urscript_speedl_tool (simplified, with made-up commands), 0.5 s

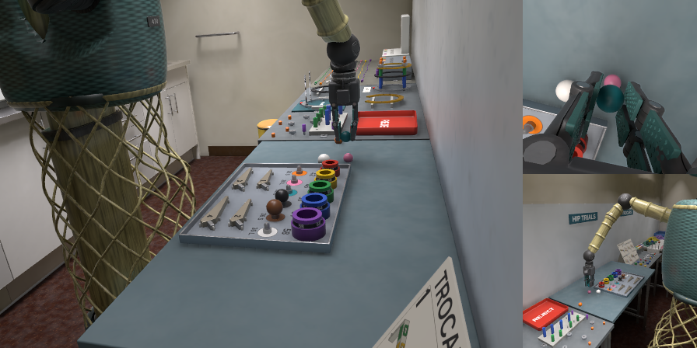R 208 344 1182, 1 100 0, 96 0 -27, 28. Base. Camera 431, -3 35 93, 100 9 0

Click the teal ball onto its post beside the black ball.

speedl(in_tool([-0.224, -0.102, 0.001, 0.00, 0.00, 0.00]), a=5)
rq_move(255)
set_base([0.000, 0.000, 0.000])
